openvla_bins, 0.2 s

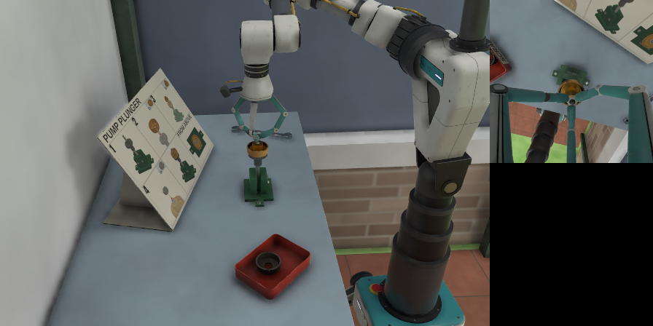R 34 -47 1258, 3 83 55, 20 -54 82, 13, tips 0 -11 166, 12 7 167, -11 7 167. Camera 1625, -3 -83 -55

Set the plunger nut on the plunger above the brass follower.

128 131 130 128 128 128 0 128 128 128 128 128 128 128 128 128
